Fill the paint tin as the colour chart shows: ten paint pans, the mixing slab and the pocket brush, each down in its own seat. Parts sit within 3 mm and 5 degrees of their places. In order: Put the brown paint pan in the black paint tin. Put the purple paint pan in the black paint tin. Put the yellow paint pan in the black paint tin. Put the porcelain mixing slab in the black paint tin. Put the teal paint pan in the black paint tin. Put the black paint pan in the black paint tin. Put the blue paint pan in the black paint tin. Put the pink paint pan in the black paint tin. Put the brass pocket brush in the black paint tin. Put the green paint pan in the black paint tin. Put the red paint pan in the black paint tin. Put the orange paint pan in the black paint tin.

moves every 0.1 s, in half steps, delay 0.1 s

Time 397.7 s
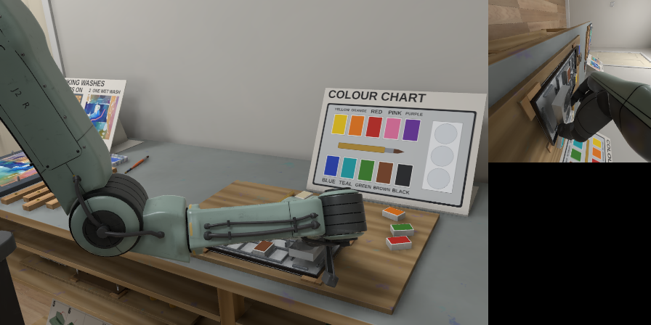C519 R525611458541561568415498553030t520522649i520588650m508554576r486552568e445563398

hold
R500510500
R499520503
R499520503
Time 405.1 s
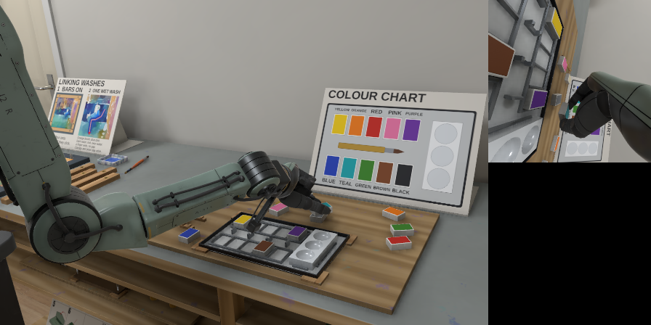C519 R528607486576559527468498595013t519533649i521577650m508554576r487551568e421568401

R425500470500466500500
R423502471501466502500
R424502472501464502500
R426502471498464501500
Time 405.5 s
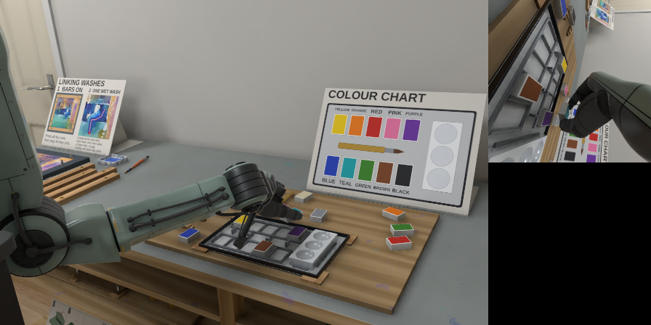C519 R511607480567558546444498583013t519533649i521577650m508554576r487551568e413569396

R426502471498466501500t502511497r500501500
R426502471501466502500
R431506473501468502500
R438512477498470501500
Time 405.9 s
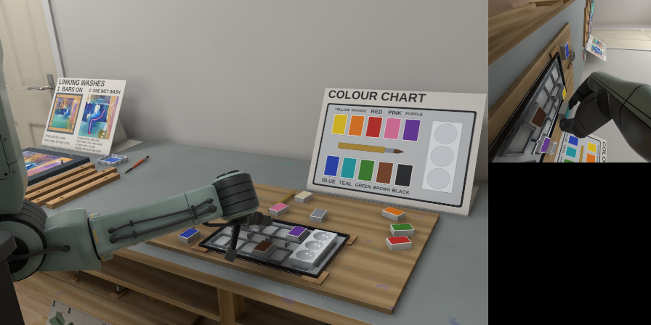C519 R494607474553558562425498566013t520533648i521577650m508554576r487551568e407569394

R452518482498476501500
R466524487499484503500
R483518493499492503500
R495506498
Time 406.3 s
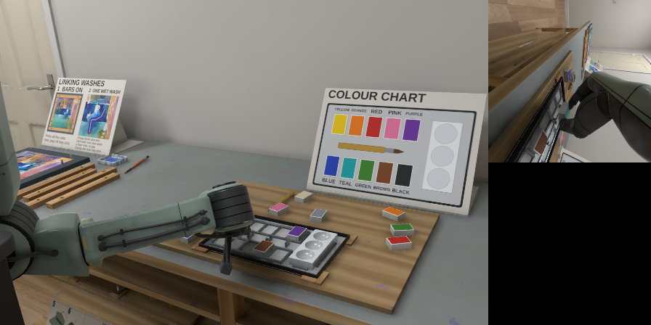C519 R484610471543559569416498554013t520533648i521577650m508554576r487552568e405568394

hold
hold
R500512504
R501522506500502500500
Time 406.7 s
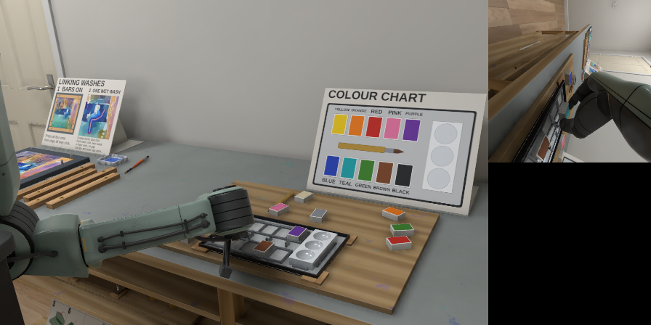C519 R484611471542559569415498553013t520533648i521577650m508554576r487552568e405568394

R500522504
R498516501
R499510498
R499506498
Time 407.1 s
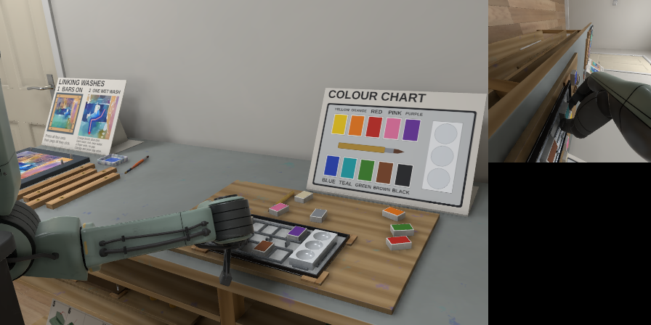C519 R484616472543559569416498554013t520533648i521577650m508554576r487552568e405568394

R500504500
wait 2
Rt501505499i501495499
R500500500498500501500t500499500i500499500
Ri500501500
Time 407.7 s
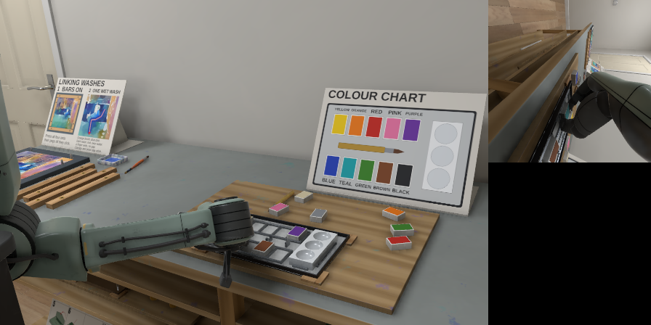C519 R484616471543559569416498554014t520532648i521577650m508554576r487552568e405568394

R501502502498500501500
R501500502496500502500t500499500i500501500
Ri500501500
R500492500502500499500t500495500i499505500m500500501r500500501
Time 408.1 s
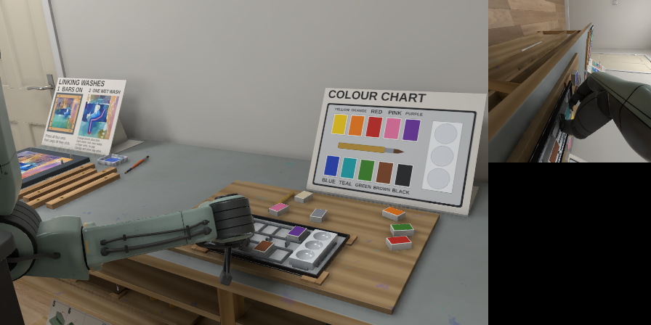C519 R484616472542561567416498554017t520531649i521579650m508554576r487552568e406568394

R500480500504500498500t500492500i499511499m500499506r500498505
R496468502502502499500t500490500i499512500m500500507r500499506
R490462507496506502500t500490500i499511500m500500507r500499506
R484466517490512507500t500489500i500510500m500500507r500499506
